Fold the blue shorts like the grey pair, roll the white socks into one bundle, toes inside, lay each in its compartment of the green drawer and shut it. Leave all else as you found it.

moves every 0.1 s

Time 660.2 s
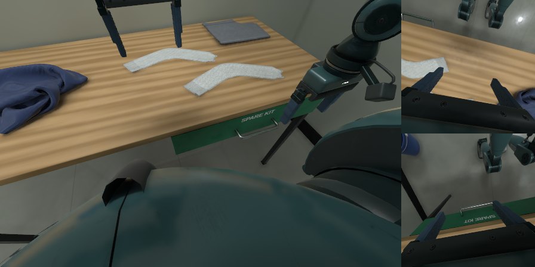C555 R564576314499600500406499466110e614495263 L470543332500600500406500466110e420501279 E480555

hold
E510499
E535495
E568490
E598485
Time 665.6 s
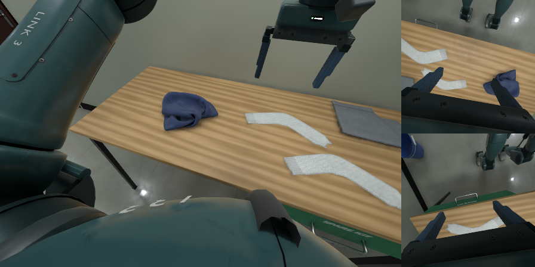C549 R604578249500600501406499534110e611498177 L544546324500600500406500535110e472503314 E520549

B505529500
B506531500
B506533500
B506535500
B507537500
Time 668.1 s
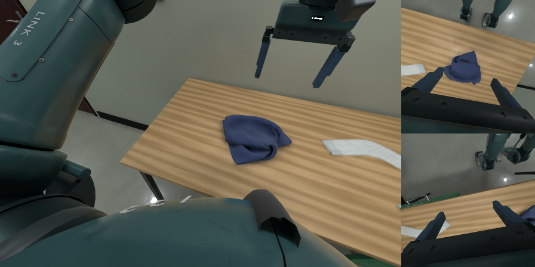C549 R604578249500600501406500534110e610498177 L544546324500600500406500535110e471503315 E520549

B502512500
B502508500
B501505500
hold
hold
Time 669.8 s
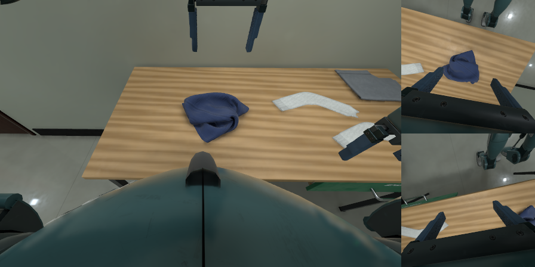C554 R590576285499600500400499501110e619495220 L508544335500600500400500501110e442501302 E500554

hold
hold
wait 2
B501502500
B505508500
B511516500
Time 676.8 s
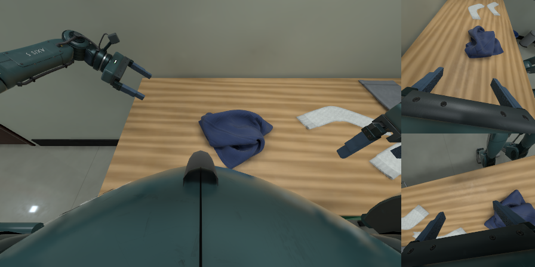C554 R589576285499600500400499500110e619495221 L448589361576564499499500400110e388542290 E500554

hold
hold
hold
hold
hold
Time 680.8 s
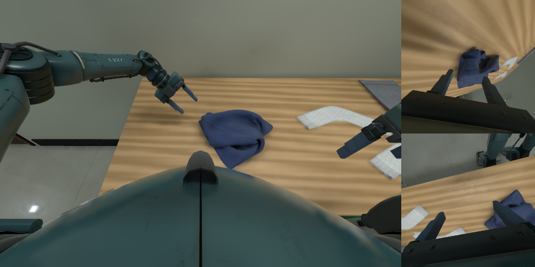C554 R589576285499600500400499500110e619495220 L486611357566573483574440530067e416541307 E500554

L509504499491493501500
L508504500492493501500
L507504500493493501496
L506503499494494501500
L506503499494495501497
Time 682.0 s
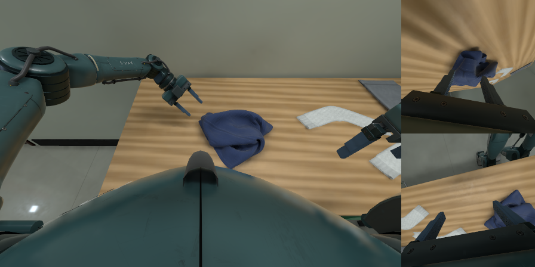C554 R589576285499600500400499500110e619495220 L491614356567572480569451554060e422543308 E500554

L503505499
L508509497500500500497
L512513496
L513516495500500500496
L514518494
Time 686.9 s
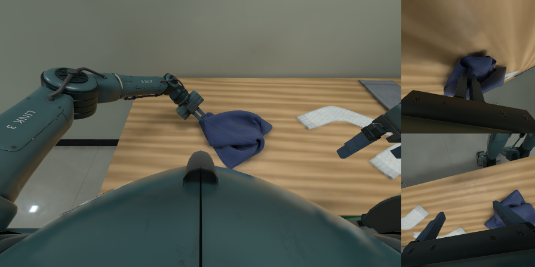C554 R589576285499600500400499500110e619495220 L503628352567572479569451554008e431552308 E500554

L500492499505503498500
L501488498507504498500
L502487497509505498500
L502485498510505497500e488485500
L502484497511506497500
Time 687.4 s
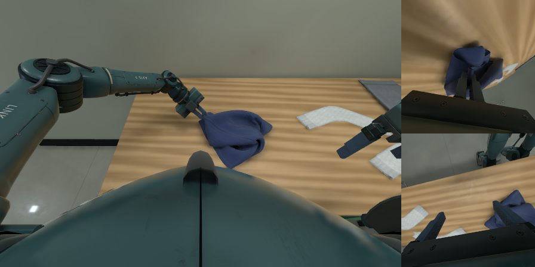C554 R589576285499600500400499500110e619495220 L504622351568571485570442541008e425547308 E500554

L501482497511506497500
L502481496512507496500
L502480497512507496500
L502480497513507496500
L502479496513507496500
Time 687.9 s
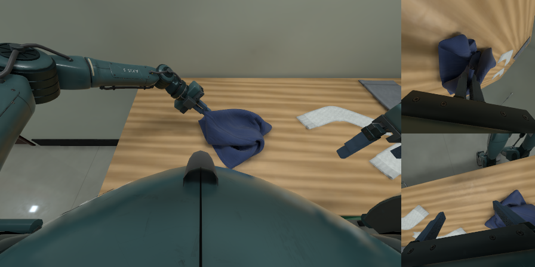C554 R589576285499600500400499500110e619495220 L505613349571570492570431521008e417540307 E500554

L502478496513507496500
L501478496513507496500
L501478496513507496500
L501479496512507497500
L501478497512506497500
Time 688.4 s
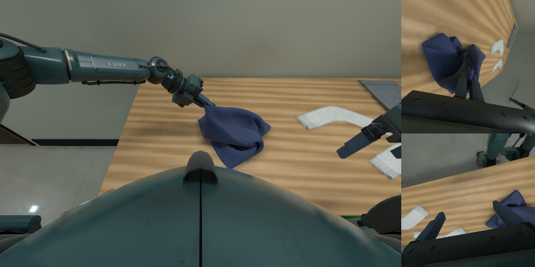C554 R589576285499600500400499500110e619495220 L506600347576565499565425491008e410535305 E500554

L500478496512506496500
L499478496511506496500
L500477496511507497500
L500477496512507497500
L499477496512507496500
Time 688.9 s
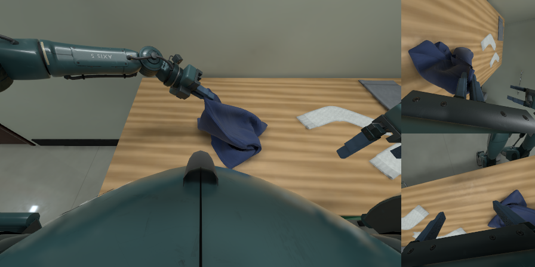C554 R589576285499600500400499500110e619495220 L506588345580560504558426467008e404532302 E500554

L498476496513507496500
L497475495513507496500
L497475495512507496500
L497474495512507496500
L497474495512506496500
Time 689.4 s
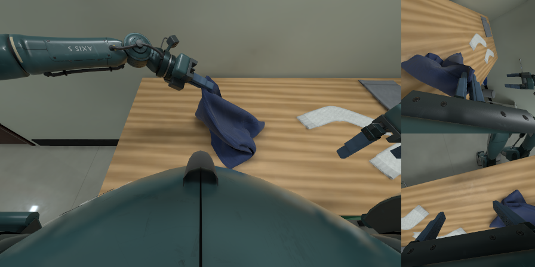C554 R589576285499600500400499500110e619495220 L504575342585553507547433443008e397531298 E500554

L497474495512506496500
L496474495512507497500
L496474495512507497500
L496473495512506496500
L496473495511506496500
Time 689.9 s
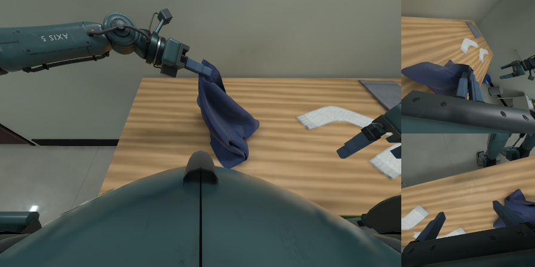C554 R589576285499600500400499500110e619495220 L503561340589546509535445424006e392531294 E500554

L496473495511506497500e493496494
L496473495510506497500
L495473495510506497500
L495473496509505497500
L495473496509505497500
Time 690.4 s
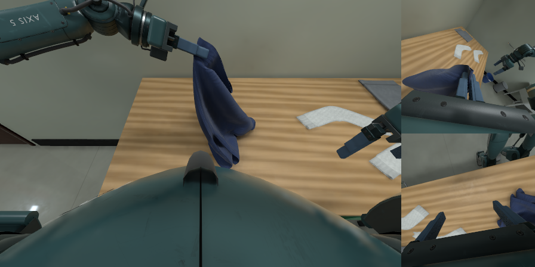C554 R589576285499600500400499500110e619495220 L500547337592539507524459412006e389530291 E500554

L495472496509505497500
L494472496508505497500
L493470496508505497500
L491469496509504498500
L490467495508504498500
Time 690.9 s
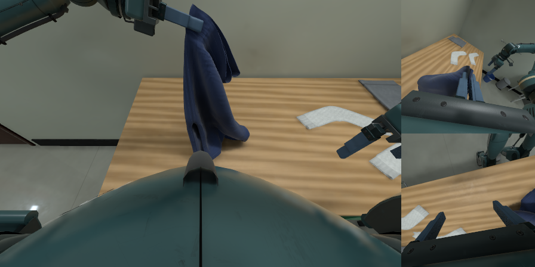C554 R589576285499600500400499500110e619495220 L497531335594534505515474405006e387528289 E500554

L490467495508505497500
L490467496508505497500e498491496
L489468497508504498500e498490496
L489468496507503498500
L490469496507504497500
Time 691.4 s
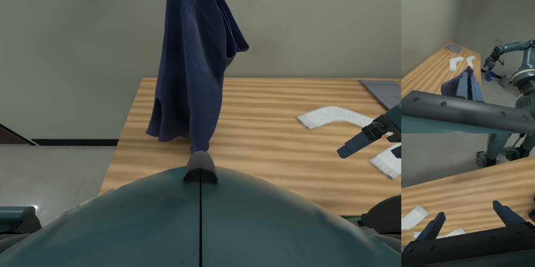C554 R589576285499600501400499500110e619495220 L491514333595530503507487401006e385524287 E500554

L490471496506504497500
L491473497506503498500
L492476497505503499500
L493479497504503499500
L494483498504502498500
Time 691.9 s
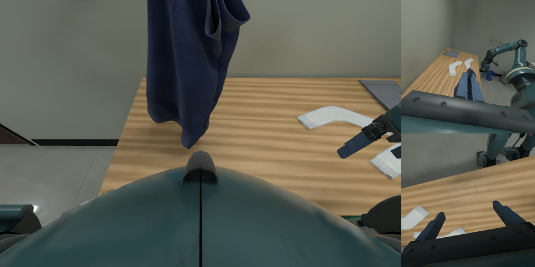C554 R589576285499600500400499500110e619495220 L486500331596527500501497400006e386521287 E500554

L495486498504501498500
L497492499
hold
hold
hold
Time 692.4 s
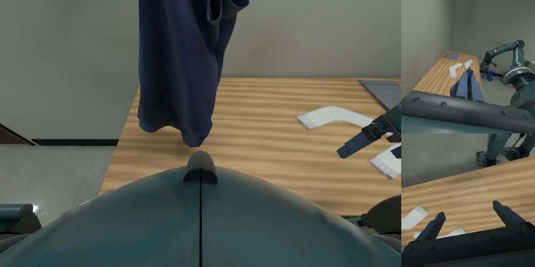C554 R589576285499600500400499500110e619495220 L485496331597526500500500400006e386521287 E500554

hold
hold
hold
hold
hold
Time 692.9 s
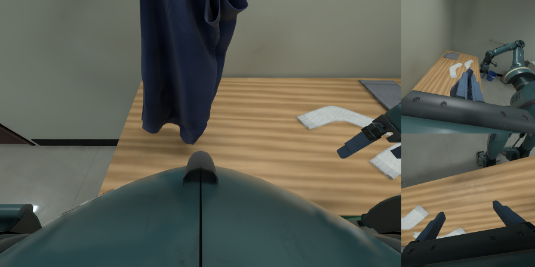C554 R589576285499600500400499500110e619495220 L485497331597526500500500400006e386521287 E500554

hold
hold
hold
hold
hold
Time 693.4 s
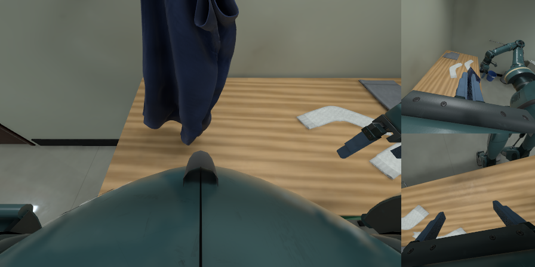C554 R589576285499600500400499500110e619495220 L485497331597526500500500400006e386521287 E500554

hold
hold
hold
hold
hold
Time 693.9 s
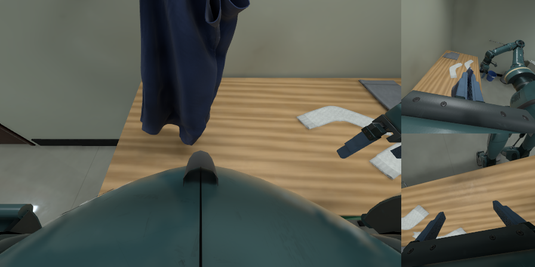C554 R589576285499600500400499500110e619495220 L485497331597526500500500400006e386521287 E500554

hold
hold
hold
hold
hold
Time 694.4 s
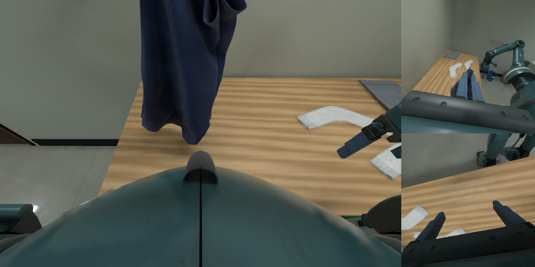C554 R589576285499600500400499500110e619495220 L485497331597526500500500400006e386521287 E500554

hold
hold
hold
hold
hold
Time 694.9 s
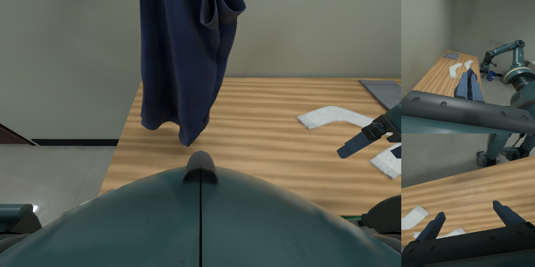C554 R589576285499600500400499500110e619495220 L485497331597526500500500400006e386521287 E500554

hold
hold
hold
hold
hold
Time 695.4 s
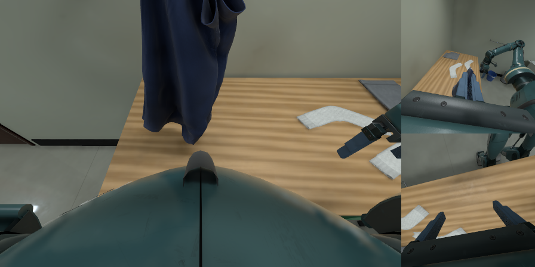C554 R589576285499600500400499500110e619495220 L485497331597526500500500400006e386521287 E500554

hold
hold
hold
hold
hold
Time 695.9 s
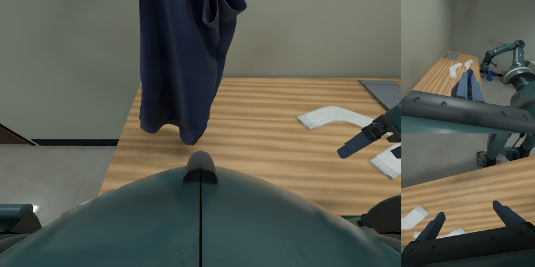C554 R589576285499600500400499500110e619495220 L485497331597526500500500400006e386521287 E500554

hold
hold
hold
hold
hold
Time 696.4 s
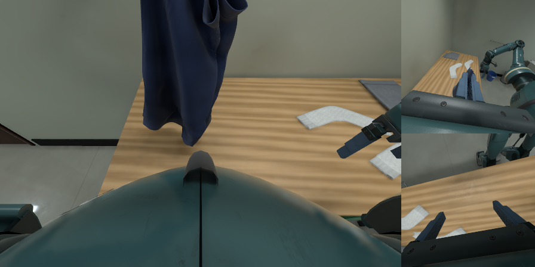C554 R589576285499600500400499500110e619495220 L485497331597526500500500400006e386521287 E500554

hold
hold
hold
hold
hold
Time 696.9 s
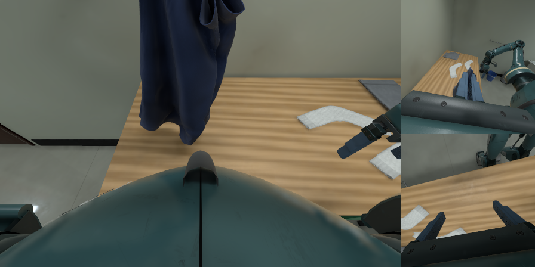C554 R589576285499600500400499500110e619495220 L485497331597526500500500400006e386521287 E500554

hold
hold
hold
hold
hold
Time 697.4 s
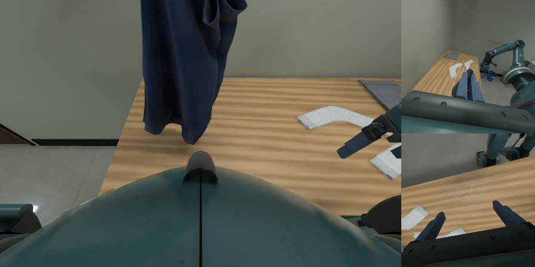C554 R589576285499600500400499500110e619495220 L485497331597526500500500400006e386521287 E500554

hold
hold
hold
E500496
E502476
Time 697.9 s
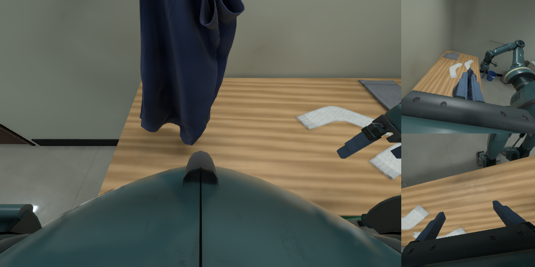C554 R589576285499600500400499500110e619495220 L485497331597526500500500400006e386521287 E500554

E506445
E509416
E510403
E509412
E506441
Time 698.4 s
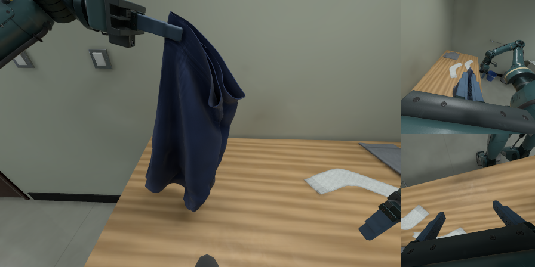C532 R592585278499600500400499504110e619505211 L489506328597526496496500400006e388530287 E502532

hold
hold
hold
hold
hold
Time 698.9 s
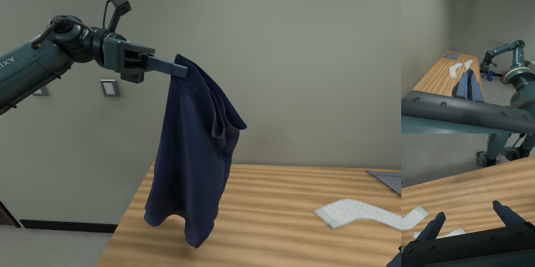C526 R592588276500600500400499505110e619508210 L490509328597526495495500400006e389533288 E503526

hold
hold
hold
hold
R498497503499503502500
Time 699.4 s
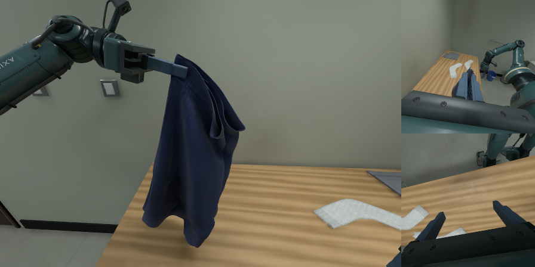C526 R592588276500600501400499505110e619508210 L490509328597526495495500400006e389533288 E503526

R496494505499505503500
R494492507498507504500
R494490508498508505500
R493489510498509505500
R493489511498510505500
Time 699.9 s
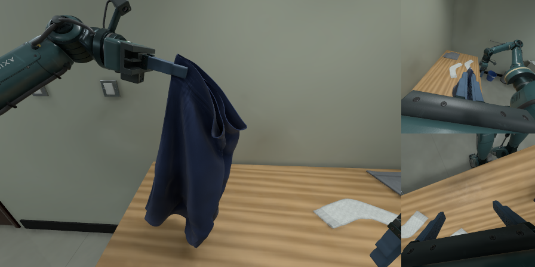C526 R590584280493600498402493517110e620509213 L490509328597526495495500400006e389533288 E503526

R492488512497511506500
R492487512497511507500
R491486513498512507500
R491486513497512507500
R490485513497513508500
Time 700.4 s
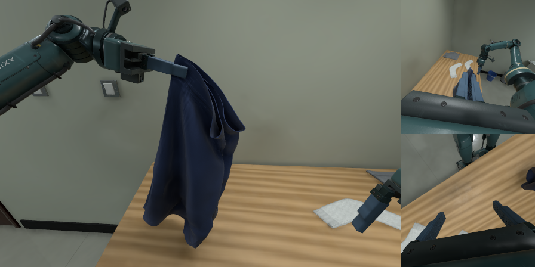C526 R585577287479598496410482540110e620508219 L490509328597526495495500400006e389533288 E503526

R490485514497513508500
R490484514497513508500
R489484514497513508500
R489484515497513508500
R489484515497513507500e499498509
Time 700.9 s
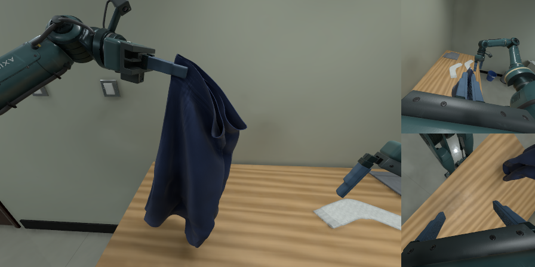C526 R579568295463593497426473562110e619506225 L490509328597526495495500400006e389533288 E503526

R489484514497513507500e503504508
R489484513497513508500e505508507
R489484512497513508500e505509506
R488484512497512507500e504508507
R487484512496510508500e503507511
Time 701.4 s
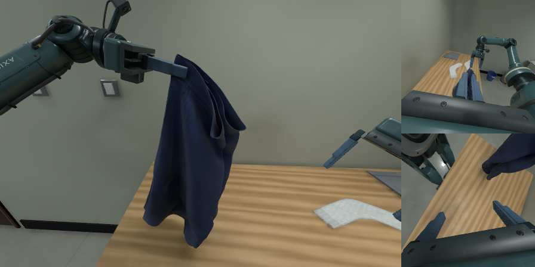C526 R573559302451587502447468579110e621509229 L490509328597526495495500400006e389533288 E503526

R486484511494508509500e502505514
R484482511492508510500e501504516
R482481511492508510500e500503516
R481481511491508511500e499502515
R480480511491508511500e499503515
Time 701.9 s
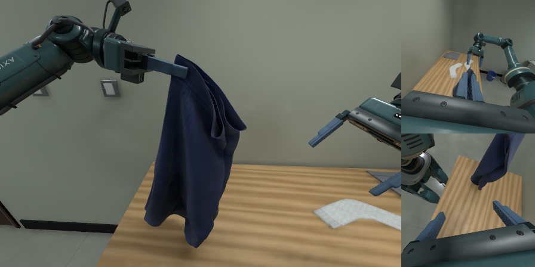C526 R565550308436577499466473590110e621511237 L490509328597526495495500400006e389533288 E503526

R480479511491509511500e500505514
R479479511492509511500e501508514
R479479512492509511500e502511515
R479480511492508511500e503514516
R480481511492508511500e503515515
